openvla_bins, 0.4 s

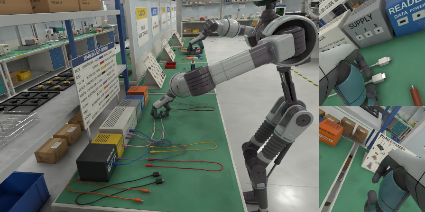R 294 -418 1821, 5 91 40, -95 -7 30, 10, tips 24 37 133, 26 80 135, 9 54 93. L 9 82 1493, 4 91 41, 94 -17 28, 10, tips 24 -37 133, 26 -80 135, 9 -54 93. Base. Camera 675, -5 -91 -40

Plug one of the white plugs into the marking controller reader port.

128 128 128 128 128 128 21 128 128 128 128 128 128 128 128 128 128 128 128 128 128 128 2 128 125 128 129 134 128 128 128 128 128 128 128
